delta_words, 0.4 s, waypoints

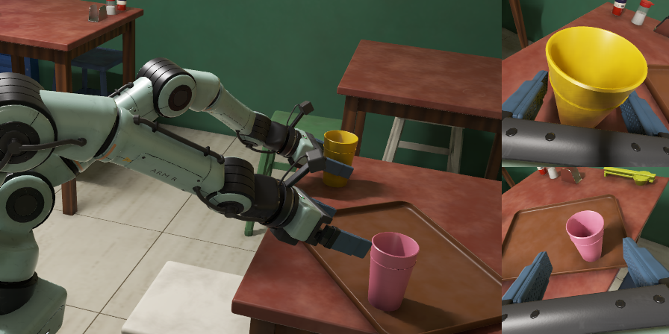R 183 517 881, 81 47 36, 41 0 -91, 94. L 255 629 1384, 92 36 14, 15 0 -99, 94. Camera 682, 3 43 90, 100 -8 0

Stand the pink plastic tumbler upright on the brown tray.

R right 0 L left 69 up 49 near 10 tipnear 1 tipleft 5
